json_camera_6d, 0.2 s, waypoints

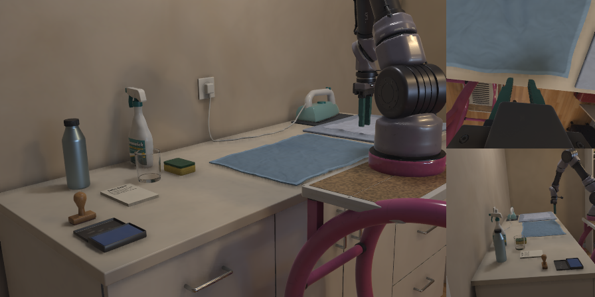R 484 -90 1642, 3 97 24, 71 -19 67, 28. Camera 456, -4 -97 -25
{"arm": {"position": [0.484, -0.090, 1.642], "rotation": [-0.699, -0.152, 0.699, 0.715, -0.192, 0.673], "gripper": 0.028}}

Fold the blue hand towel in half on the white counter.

{"arm": {"position": [0.523, -0.091, 1.683], "rotation": [-0.698, -0.154, 0.699, 0.715, -0.196, 0.671], "gripper": 0.028}}
